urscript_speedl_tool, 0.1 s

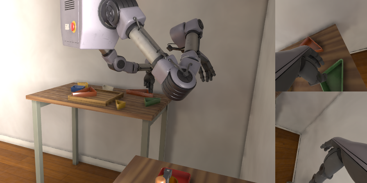R 275 186 1073, 10 97 -22, 82 5 57, 96, tips 15 -12 123, 26 105 124, 5 106 125, -16 106 122, -40 102 103. L 118 404 1729, 0 97 -26, 0 -26 -97, 26, tips 14 -26 124, 22 -67 125, 5 -67 125, -11 -40 66, -27 -37 59. Base. Camera 489, 1 23 97, 100 -5 0

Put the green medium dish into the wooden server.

speedl(in_tool([0.000, 0.000, 0.000, 0.00, 0.00, 0.00]), a=5) # right
rq_move(0) # right
set_thumb([0.000, 0.000, 0.000]) # right
set_index([0.000, 0.000, 0.000]) # right
set_middle([0.000, 0.000, 0.000]) # right
set_ring([0.000, 0.000, 0.000]) # right
set_little([0.000, 0.000, 0.000]) # right
speedl(in_tool([-0.013, -0.027, 0.097, 0.01, 0.03, -0.08]), a=5) # left
rq_move(207) # left
set_thumb([0.000, 0.000, 0.000]) # left
set_index([0.000, 0.000, 0.000]) # left
set_middle([0.000, 0.000, 0.000]) # left
set_ring([0.000, 0.000, 0.000]) # left
set_little([0.000, 0.000, 0.000]) # left
set_base([0.000, 0.000, 0.00])
